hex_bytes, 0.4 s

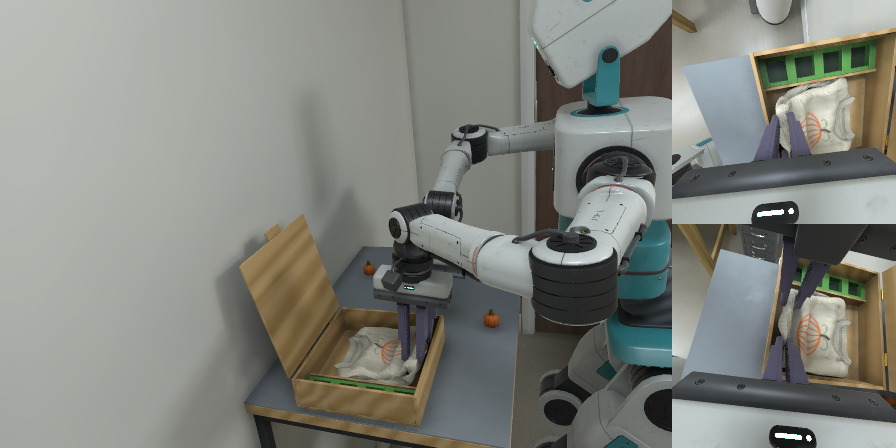R 99 558 834, -27 86 -43, -93 -11 36, 6. L 67 547 756, -7 100 3, -92 -8 38, 16. Base. Camera 609, -5 34 94, 99 14 0

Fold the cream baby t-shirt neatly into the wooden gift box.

800800800800800800F178278016BD8498038DCDAB800800800
